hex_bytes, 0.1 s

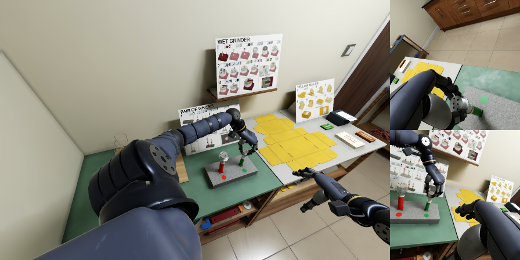R 361 491 240, -24 93 28, 19 -23 95, 96, tips 15 -12 123, 21 106 124, 4 106 125, -13 107 122, -28 104 102. L 268 603 509, 0 100 0, -94 0 34, 23, tips 18 -27 124, 23 -64 125, 6 -65 125, -10 -43 56, -22 -42 51. Base. Head 61 42. Camera 770, 0 67 75, 100 0 0

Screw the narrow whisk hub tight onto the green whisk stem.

8008008008008008000008008008008008008008008008008008008008008008008057FA7FE7FE8039DCEB1800800800800800800800800800800800800800800800800800800800800
